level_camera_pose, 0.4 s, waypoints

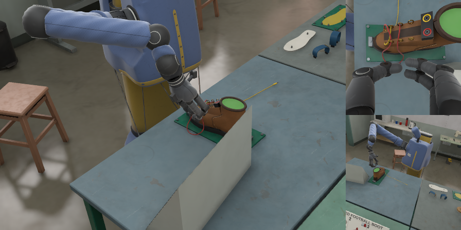R -5 1005 1362, 31 94 16, 66 -8 -75, 4, tips 0 -14 159, 15 13 160, -15 13 160. Base. Camera 1911, -5 59 80, 100 9 0
R499751590531594516566492425004t500500500i500500500m500500500 B500500500

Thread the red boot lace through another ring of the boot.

R497762587520593531549518414004i500499500
